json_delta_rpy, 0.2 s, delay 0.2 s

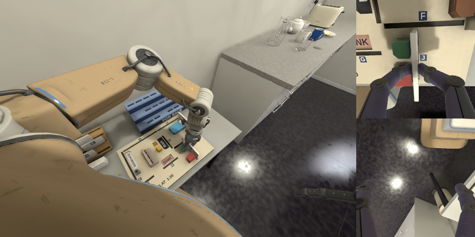R 281 -303 279, 0 0 -100, 0 100 0, 126, tips 0 -74 146, 0 74 147. L 361 111 74, -4 1 -100, 92 -40 -5, 1, tips 0 9 145, 0 -9 146. Base. Head 29 52. Camera 85 34 662, 54 30 -79, 48 -88 0

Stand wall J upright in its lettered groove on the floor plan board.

{"left": {"position": {"x": 0.4, "y": 0.3, "z": -5.1}, "grip": 0.00}}
